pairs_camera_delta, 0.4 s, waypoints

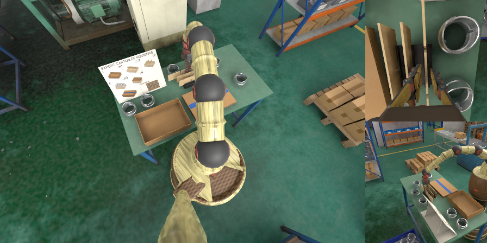R 38 -440 1172, 0 40 92, -42 -83 36, 22. Base. Camera 1018, 0 -39 -92

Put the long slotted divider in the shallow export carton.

position x=+0 y=+3 z=+8 rotation rx=+0.2 ry=+0.0 rz=+0.0
